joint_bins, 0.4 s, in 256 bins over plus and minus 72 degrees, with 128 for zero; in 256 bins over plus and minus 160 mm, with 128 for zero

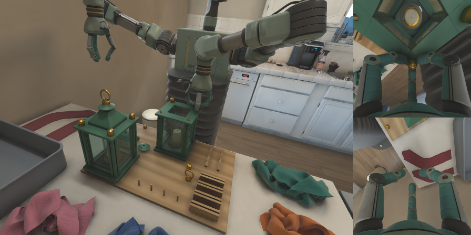R joints 144 66 -123 115 -107 122 -121, 370 -371 360, 0 0 -100, 55 -83 0, 34, tips 0 -25 146, 22 13 146, -22 13 146. L joints 114 20 -109 136 -104 79 -18, 308 60 209, 0 0 -100, -29 -96 0, 25, tips 0 20 133, 18 -10 132, -17 -10 133. Torso joints 392. Base. Camera 963 186 530, -83 -27 -50, -36 93 9

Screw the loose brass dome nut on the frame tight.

128 128 128 128 128 128 128 62 128 128 128 128 128 128 128 128 128 122 129 134 128 124 137 205 44 128 128 128 128 128 128 128 128 128 128 128 128 128
